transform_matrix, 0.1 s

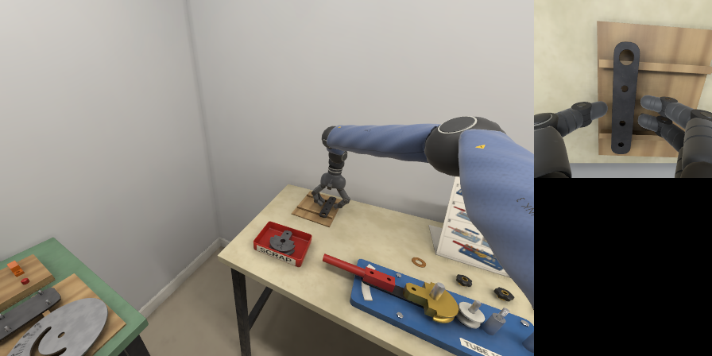R 1011 -56 29, 0 2 -100, 29 96 2, 47, tips 0 -35 162, 15 35 163, -15 35 161. Base. Camera 147 21 585, 86 23 -45, 26 -97 0
matrix: -0.958 0.287 0.002 1.011 0.287 0.958 0.017 -0.056 0.003 0.017 -1.000 0.029; gripper: 0.047; thumb: 0.000 -0.035 0.162; index: 0.015 0.035 0.163; middle: -0.015 0.035 0.161
base: 0.000 0.000 0.000

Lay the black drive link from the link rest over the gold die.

matrix: -0.958 0.287 0.002 1.011 0.287 0.958 0.017 -0.056 0.003 0.017 -1.000 0.019; gripper: 0.049; thumb: 0.000 -0.037 0.161; index: 0.015 0.033 0.160; middle: -0.015 0.033 0.161
